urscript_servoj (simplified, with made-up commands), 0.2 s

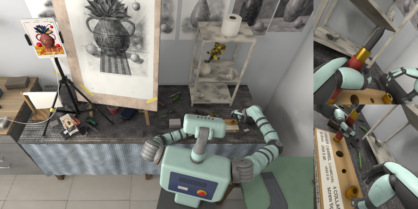R joints 66 59 -52 73 114 -66 -12, 622 -259 89, -1 0 -100, 65 76 -1, 42, tips 13 12 104, 20 67 106, 5 66 105. L joints 48 11 -48 80 -9 -29 147, 584 -136 97, 25 -96 -15, -96 -26 6, 0, tips 29 -55 86, 17 -33 55, 4 -33 55. Torso joints 219. Base. Camera -495 66 1382, 64 16 -75, 25 -97 0
right: servoj([1.1512, 1.0242, -0.9123, 1.2686, 1.9894, -1.1484, -0.2144])
right: rq_move(123)
right: set_thumb([0.013, 0.012, 0.104])
right: set_index([0.020, 0.067, 0.106])
right: set_middle([0.005, 0.066, 0.105])
left: servoj([0.8382, 0.1931, -0.8317, 1.4006, -0.1542, -0.5005, 2.5724])
left: rq_move(255)
left: set_thumb([0.029, -0.055, 0.086])
left: set_index([0.017, -0.033, 0.055])
left: set_middle([0.004, -0.033, 0.055])
set_torso([0.219])
set_base([0.000, 0.000, 0.0000])

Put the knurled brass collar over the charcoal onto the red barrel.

right: servoj([1.1221, 1.0039, -0.9100, 1.2567, 1.9617, -1.1146, -0.2519])
right: set_index([0.020, 0.067, 0.105])
right: set_middle([0.005, 0.067, 0.105])
left: servoj([0.8362, 0.1906, -0.8293, 1.3965, -0.1604, -0.4936, 2.5733])
left: set_index([0.018, -0.041, 0.047])
left: set_middle([0.006, -0.041, 0.049])
set_base([0.000, 0.000, 0.0001])
